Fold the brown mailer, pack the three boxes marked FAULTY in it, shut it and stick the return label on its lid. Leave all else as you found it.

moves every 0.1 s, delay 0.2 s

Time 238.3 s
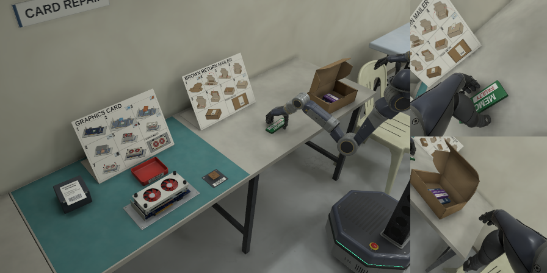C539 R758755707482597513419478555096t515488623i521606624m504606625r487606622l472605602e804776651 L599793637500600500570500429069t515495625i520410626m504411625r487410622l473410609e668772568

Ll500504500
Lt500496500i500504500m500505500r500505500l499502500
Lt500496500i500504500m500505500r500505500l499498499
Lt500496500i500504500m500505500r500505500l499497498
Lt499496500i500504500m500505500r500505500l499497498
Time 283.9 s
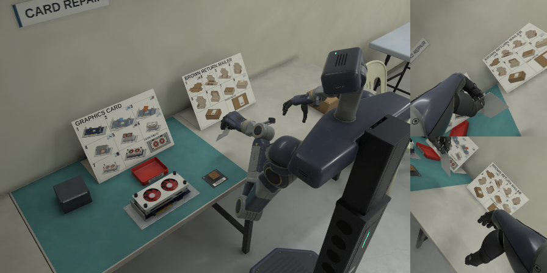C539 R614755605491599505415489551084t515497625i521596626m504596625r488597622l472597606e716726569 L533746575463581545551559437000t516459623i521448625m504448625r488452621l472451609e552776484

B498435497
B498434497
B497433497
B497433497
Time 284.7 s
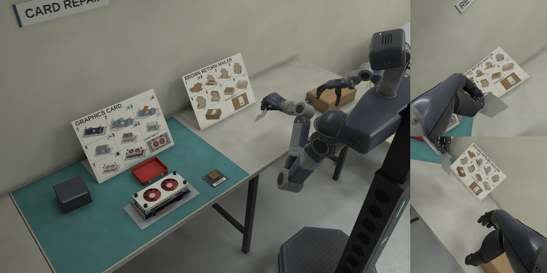C539 R663755641491599506416489553084t515497625i521596626m504596625r488597622l472597606e766726604 L582746612464581546550559436000t516459623i521448625m504448625r488452621l472451609e599776521

B498432497
B498433497
B498434497
B498435497
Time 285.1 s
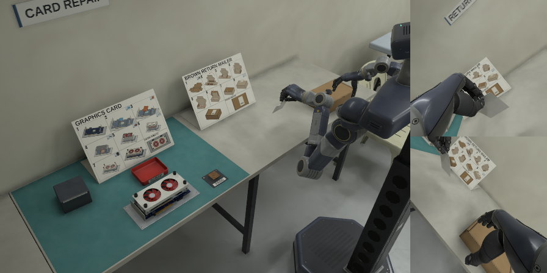C539 R686755657491599506416489553084t515497625i521596626m504596625r488597622l472597606e785726616 L605746629464581546549559436000t516459623i521448625m504448625r488452621l472451609e618776535

B497437498
B497438498
B498440497
B498442497
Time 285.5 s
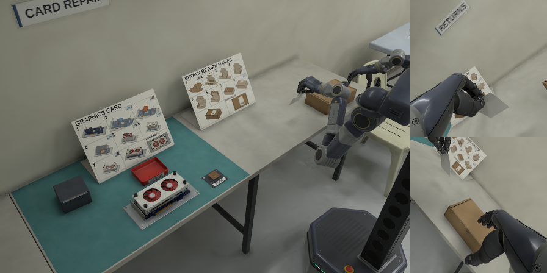C539 R711755674491599506416489554084t515497625i521596626m504596625r488597622l472597606e809726633 L629746647464581547549559435000t516459623i521448625m504448625r488453621l472451609e642776553

B498444498
B498446498
B499449498
B499452498
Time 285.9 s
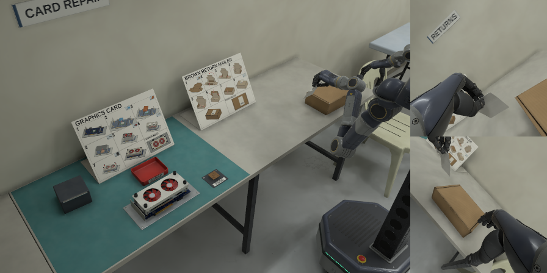C539 R736755691491599506417489555084t515497625i521596626m504596625r488597622l472597606e836726651 L654746664465581547548559435000t516459623i521448625m504448625r488453621l472451609e668776572

B498455498
B498458498
B499461498
B499464498
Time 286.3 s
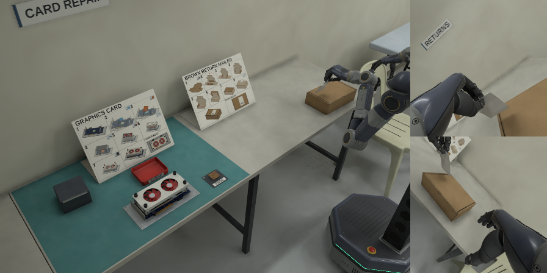C539 R752755702491599506417489555084t515497625i521596626m504596625r488597622l472597606e850726659 L670746676465581547548559435000t516459623i521448625m504448625r488453621l472451609e681776581

B499467499
B499471499
B499475499
B499479499
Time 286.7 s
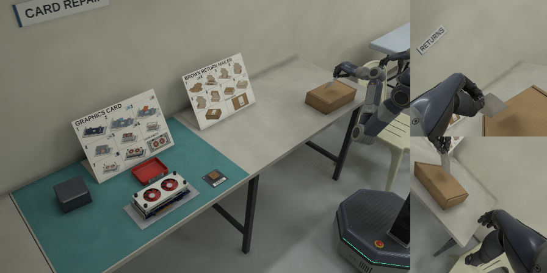C539 R768755712491599506418489556084t515497625i521596626m504596625r488597622l472597606e866726670 L686746686465581547548559434000t516459623i521448625m504448625r488453621l472451609e697776593

B500483499
B500486499
B499490500
B499494500
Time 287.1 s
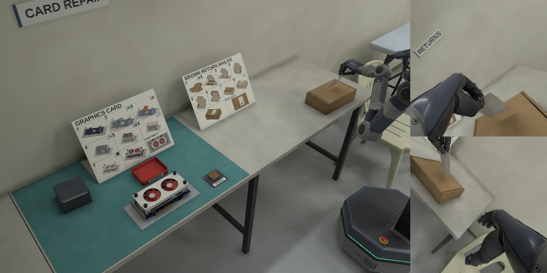C539 R776755717491599506418489556084t515497625i521596626m504596625r488597622l472597606e873726674 L693746692465581547547559434000t516459623i521448625m504448625r488453621l472451609e704776598

hold
hold
hold
hold
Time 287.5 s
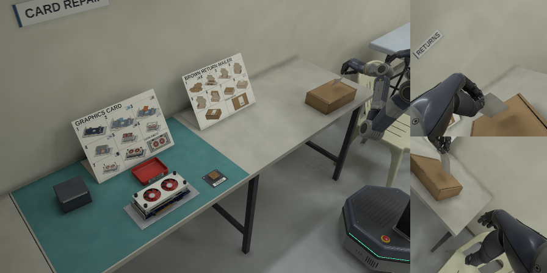C539 R778755718491599506418489556084t515497625i521596626m504596625r488597622l472597606e875726675 L695746693465581547547559434000t516459623i521448625m504448625r488453621l472451609e706776599

hold
hold
hold
hold
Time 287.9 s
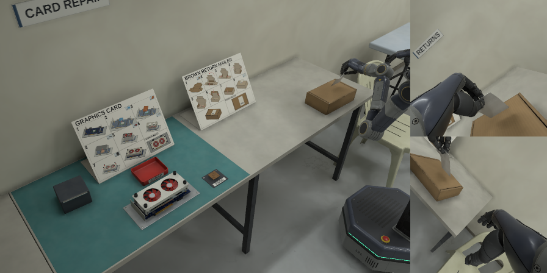C539 R777755718491599506418489556084t515497625i521596626m504596625r488597622l472597606e875726675 L695746693466581547547559434000t516459623i521448625m504448625r488453621l472451609e705776599

R474502501499489497500 L499503499504499503500
R448504504498478494500 L498507499508499507500
R438505505498474493500 L498509501509499508500
R438504504498475494500e442487556 L498508500509498507500
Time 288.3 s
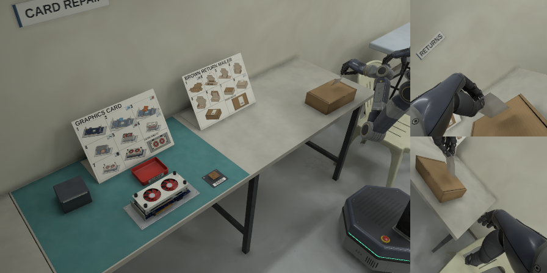C539 R767756719495600503409494542084t515497625i521596626m504596625r487597622l472597606e866724689 L695747693461576552545565438000t516459623i521448625m504448625r488453621l472451609e709778593

R439504503498475494500e437488547 L499508499510498507500
R440504502498474494500e433492538 L499508498510499508500
R440504503498475495500e428494529 L499508499509499508500
R440504504498475495500e424495520 L499508500509498508500
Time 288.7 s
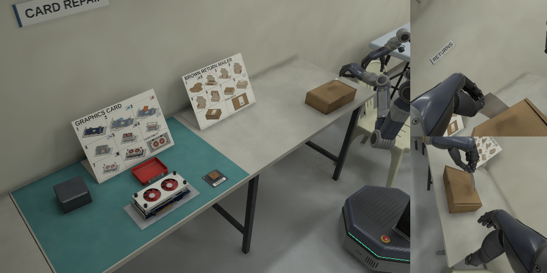C539 R743758721504600499400504508084t515497625i521596626m504596625r488597622l472597606e846720706 L694750694453565559539576448000t516459623i521448625m504448625r488453621l472451609e715780585

R442505503498476494500e422493511 L499508500509499507500
R446505503499478495500e424493502 L499507500508499507500
R461503498499485497500e443494497 L499509499505499505500
R478504492 L499513499
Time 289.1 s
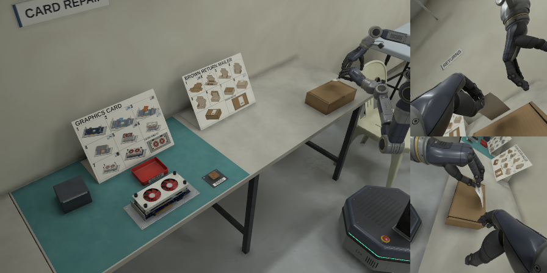C539 R717761723514599498405513470084t515497625i521596626m504596625r488597622l472597606e812717716 L693754694445551566531586459000t516459623i521448625m504448625r488453621l472451609e723780577

R489504491 L501514499502500501500
R491504491 L503514497
R490505491 L503514495502500501500
R489505490 L503514493502500502500
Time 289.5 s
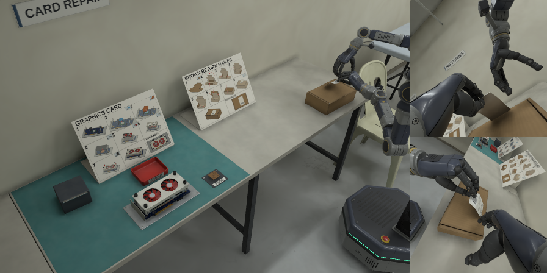C539 R706763720516599499409514461084t515497625i521596626m504596625r488597622l472597606e795716715 L693760694443546568527589463000t516459623i521448625m504448625r488453621l472451609e727780573

R489505490 L505513493502500502500
R489505490 L506513493502500501500
R489504490 L505513493502500501500
R489504490 L504513494502500501500
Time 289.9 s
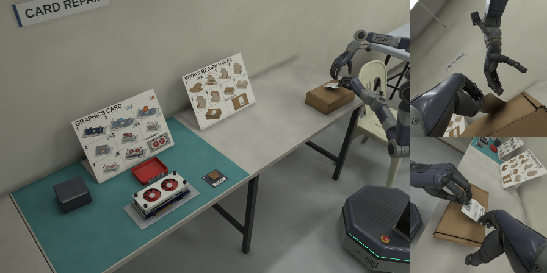C539 R702765717516599499409514462084t515497625i521596626m504596625r488597622l472597606e792717714 L695765692442543569525590466000t516459623i521448625m504448625r488453621l472451609e731780570

R490505490 L503510496
R492506490e491499498 L501504498
R493507490
R494508492
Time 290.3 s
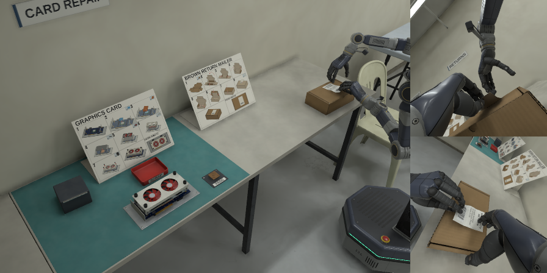C539 R697768712516599499409514462084t515497625i521596626m504596625r488597622l472597606e787718712 L696770690441541570525591468000t516459623i521448625m504448625r488453621l472451609e733779567

R496511494
R499513497
R500509499
hold
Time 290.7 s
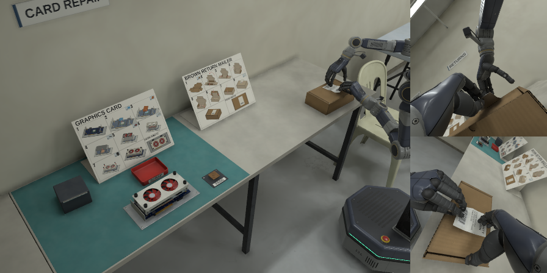C539 R694772710515599499409514462083t515497625i521596626m504595625r487597622l472597606e785720711 L696770690441541570525591468000t516459623i521448625m504448625r488453621l472451609e734779567

R502504500
Rm500503502
Lt502493498i500505499m500501500r500501500
Rm499503502 L500498499t501497499i500502499
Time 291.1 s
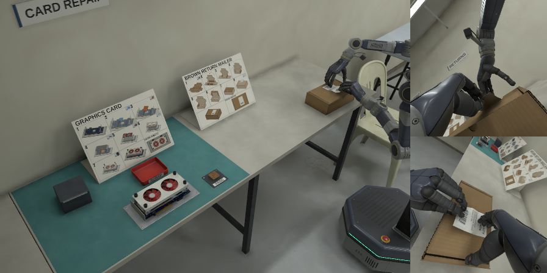C539 R694773710514599499408513462083t515497625i521596626m504595624r488597622l472597606e785720711 L696770690441541570525591468000t516459623i521448625m504448625r488453621l472451609e733779567

Rm499504501 L499496500t500501500i500500499m500500499r500499500
L499495500501501499500t500502500i500498500m500498500r500497500l500498500
L499495500t500503500i500497500m500497500r500496500l500496500
Rm499505501 L498497501496500495500t500503499i500495500m500495500r500495500l499495500
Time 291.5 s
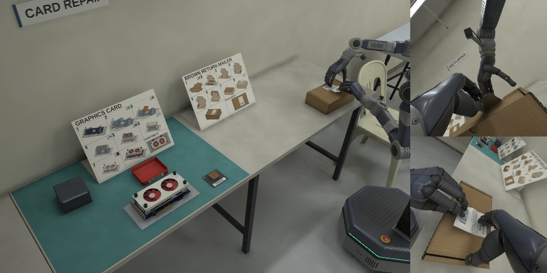C539 R694773710514599499408512462083t515497625i521596626m504595625r488597622l472597606e786720711 L696769690442541570525591468000t516461624i521448625m504447625r488453621l472451609e733779567

L496497502490500490500t499510500i500488500m500489500r500486501l500486500e500501507
Rm499505501 L496497503486500488500t499516500i500486500m500487500r500482501l500482500e494502511
Rm499505501 L496498503485500488500t499517501r500487500
Rm499505501 L497499503484500488500t498513500r500492499l501492500
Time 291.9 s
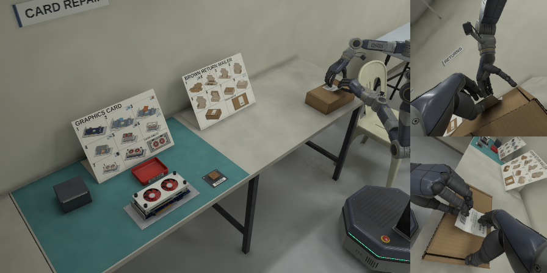C539 R694773710514599499408512462083t515497625i521596626m504595625r488597622l472597606e786721711 L695768691447553566534585459015t516468624i521439625m504438625r487441622l472440609e733779569

L497500503483500486500t498508500
L497501503481501485500r500498500
Rm499506500 L498501503480501484500t497501500
L499501503479501484500t497499500
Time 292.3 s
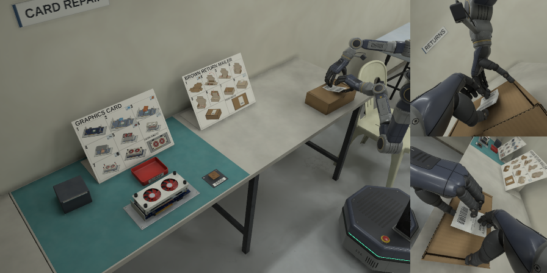C539 R694773710514599499408512462083t515497625i521596626m504595626r488597622l472597606e786721711 L694769692460577550549564441037t516483624i521431625m504431625r487430621l473429609e721781578

L502500499484501487500t498499500
Rm498507500 L506499493492500493500t500497500
L507499490497500497500t501494500
L507500489498500499500
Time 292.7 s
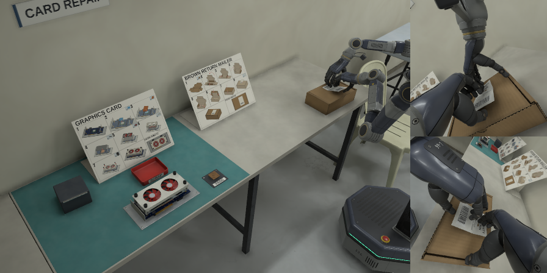C539 R694773710514599499409512462083t515497625i521596626m504596625r488597622l472597606e786721711 L695770691478594527559535427035t513482624i521431625m504431625r487430622l473428609e704776596

L507500490498500499500t501496500
L507500490498500498500
L505499493
L502500497
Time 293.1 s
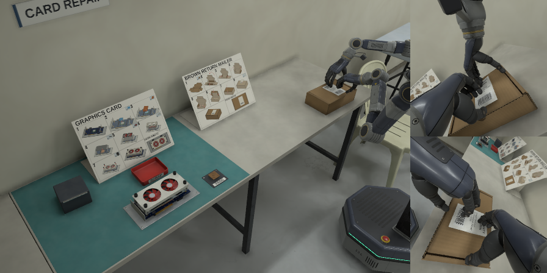C539 R694773710514599499409512462083t515497625i521596626m504596625r488597622l472597606e786721711 L698770687480595525559531426030t514476624i521431625m504431625r487430622l473428609e706777594

hold
Rm499507501
Lt500502500i500498500m500497500r500498500l500498500
R502500498 L493496492499502500500t500510500i500489500m500489500r500490500l500490500
R503495496 L481490481498505499500t500518500i500481500m500481500r500486501l500482499
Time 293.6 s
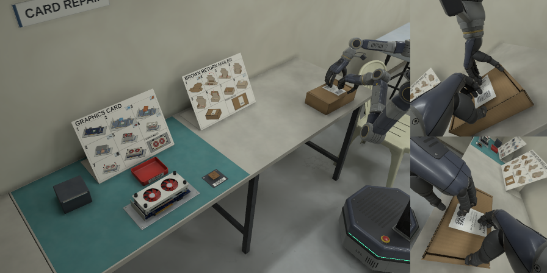C539 R694773710514599499408512462083t515497625i521596626m504596625r488597622l472597606e786720711 L699770686481595524560531426030t515476624i521431625m504431625r487430622l473428610e706777594

R505493491 L474486474497507498500t500524500i500476500m500477500r500478500l500479497
R509495487m501498500 L474485471497508498500r500483500l500486496e494500488
R512498485m501495500 L475484471497508499500m500492500r500489499e491498491
R512499485m501494500 L475485472497507499500
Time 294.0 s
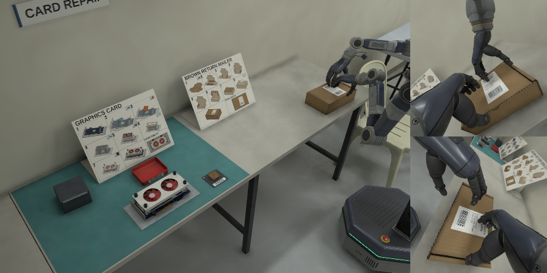C539 R696771707515599499409514462086t515497625i521596626m503602626r488597622l472597606e788720712 L689765676485596522552527419079t514500624i521405625m504406625r487407622l473405607e705778589

R509501489 L474489473496507498500l500498500
R504503495 L474494473496508498500
R501504499 L474496473497508499500
R500505499 L474497473497507499500
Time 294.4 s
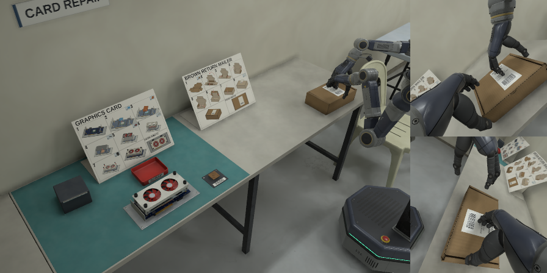C539 R700771702515599499409514462084t515497625i521596626m504597626r488597622l472597606e792721713 L679760665489598519544522413084t514503624i521403625m504404625r487403622l472402606e703777586

R501504499 L475497473496507498500
R502504499m500501500 L475497473496508498500
R504501497e501498501 L476496475497507498500
R508496492m500501500e504493503 L479495478497506499500
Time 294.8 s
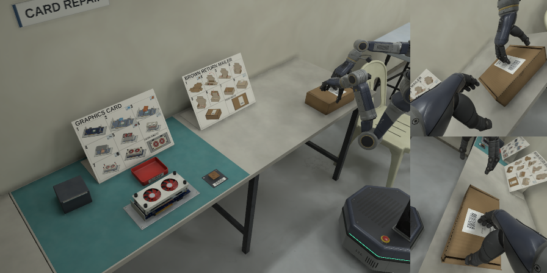C539 R700773702515599499408513462083t515497625i521596626m504596625r488597622l472597606e792722713 L666759652494599515532516407084t514503624i521403625m504404625r487403622l473402606e697775582

R511493486e509495503 L481493480497506499500
R514495482 L481492480497506499500
R512500485 L487494485498504499500
R506504492 L495498493
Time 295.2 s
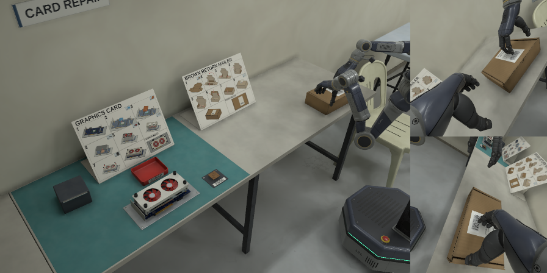C539 R703771698515599499409514462084t515497625i521596626m504597625r488597622l472597606e795720714 L657756644497599511524512404084t514503624i521403625m504404625r487403622l473402606e691773581

R502507498 L500500499
R501508500
R501505500
hold
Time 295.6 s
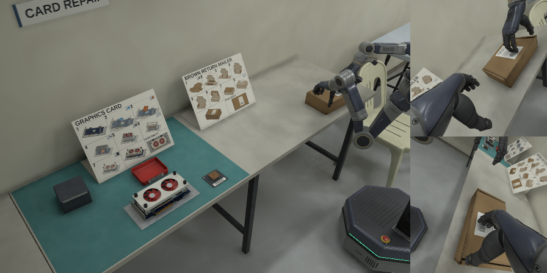C539 R705773695515599499409514462083t515497625i521596626m504596625r488597622l472597606e797722714 L655756641498599510522510403084t514503624i521403625m504404625r487403622l473402606e688771580

R502504500
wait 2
Rm500502501
L501499500
hold
Rm499503502
hold
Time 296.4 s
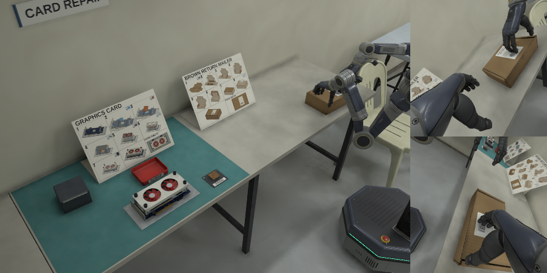C539 R705773695514599499408512462083t515497625i521596626m504595625r488597622l472597606e798722714 L655756641498599510522510403084t514503624i521403625m504404625r487403622l473402606e688771580

L501499500
hold
R503500500 L501500500
R507482502501503499500m499504501
R514465504501508501500m500503500e516480506
R527467508502516504500m500499499
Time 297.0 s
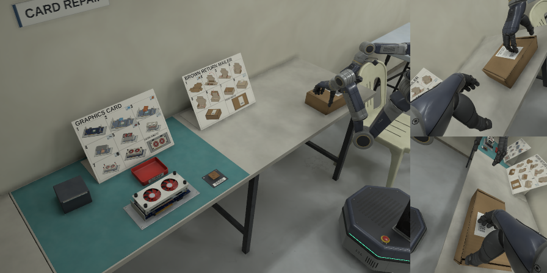C539 R706770695514599499408513464084t515497625i521596626m503598627r488597622l472597606e799721714 L655756641498599510522510403084t514503624i521403625m504404625r487403622l473402606e688771580

R539480512502524506500m501498499
R544488514502527507500
R544491514502527507500e558498492
R543492513502527507500e554499487
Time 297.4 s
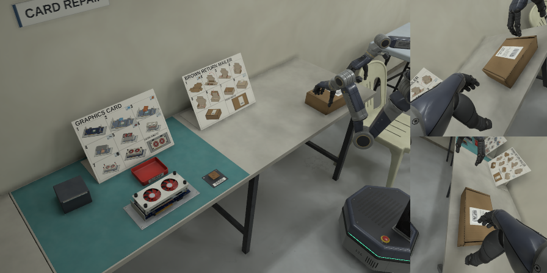C539 R718760699507600499401507491084t515497625i521596626m504597626r487597622l472597606e814716716 L655756641498599510522511403084t514503624i521403625m504404625r487403622l473402606e688771580

R542492512503527507500e551502483
R542491512503527507500e547503480
R538492511502524506500
R522495506501514503500
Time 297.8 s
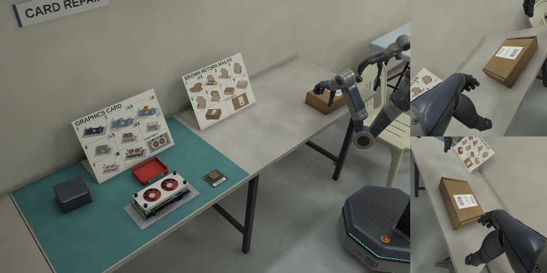C539 R737757706495600503405494532084t515497625i521596626m504597626r488597622l472597606e839717710 L655756641498599510522510403084t514503624i521403625m504404625r487403622l473402606e688771580

R506498501500504501500
hold
hold
hold
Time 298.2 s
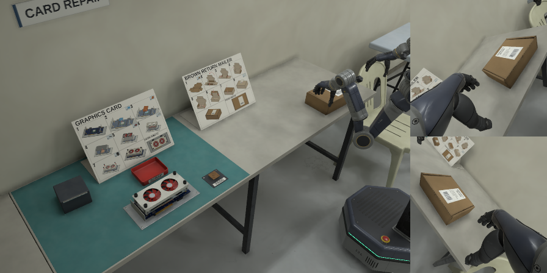C539 R745755708490599505413489548084t515497625i521596626m504597626r488597622l472597606e850719704 L655756641498599510522510403084t514503624i521403625m504404625r487403622l473402606e688771580

R501500499
R501500500
hold
hold
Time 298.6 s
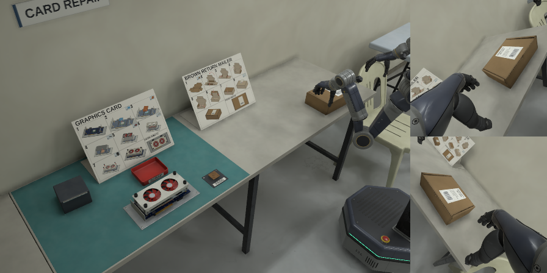C539 R745755708491599505413489548084t515497625i521596626m504597626r488597622l472597606e850718704 L655756641498599510522510403084t514503624i521403625m504404625r487403622l473402606e688771580

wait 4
R501500500
hold
hold
hold
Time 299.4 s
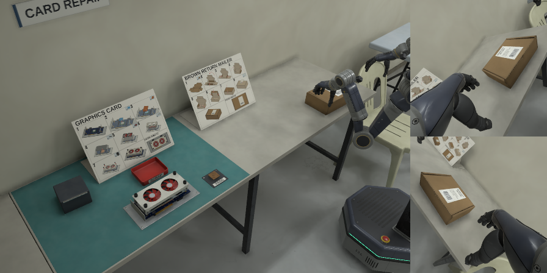C539 R745755709491599505413489548084t515497625i521596626m504597626r488597622l472597606e850718704 L655756641498599510522510403084t514503624i521403625m504404625r487403622l473402606e688771580

hold
hold
hold
hold
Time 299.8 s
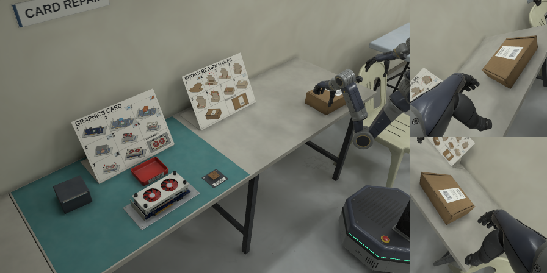C539 R745755709491599505413489548084t515497625i521596626m504597626r488597622l472597606e850719704 L655756641498599510522510403084t514503624i521403625m504404625r487403622l473402606e688771580

hold
hold
hold
hold
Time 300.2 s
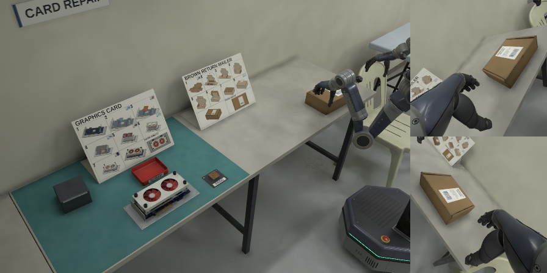C539 R745755709491599505413489548084t515497625i521596626m504597626r488597622l472597606e850719704 L655756641498599510522510403084t514503624i521403625m504404625r487403622l473402606e688771580

done
